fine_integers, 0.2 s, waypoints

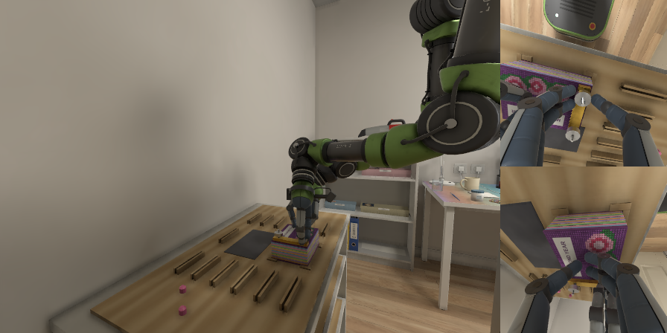R 449 45 88, 19 39 -90, -98 4 -19, 4, tips 0 -11 145, 12 10 147, -12 10 146. L 412 134 90, 0 0 -100, -16 99 0, 22, tips 0 19 145, 12 -20 146, -12 -19 146. Base. Camera 241 731 357, 48 -87 -11, -88 -48 -3
44933,4463,8757,-19196,19179,2065,361,0,-1081,14538,1151,1001,14666,-1151,979,14643,41159,13352,9015,2553,-31302,-8,2175,0,1949,14522,1151,-1974,14639,-1152,-1897,14647,0,0,0

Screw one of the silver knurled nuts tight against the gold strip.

44795,4283,7934,-19223,19246,2098,1273,0,-1146,14587,1152,2702,15170,-1152,1015,14657,41202,13358,8896,3572,-31178,-6,1504,0,1649,14522,1152,-1574,14639,-1152,-1498,14647,1,-10,-2
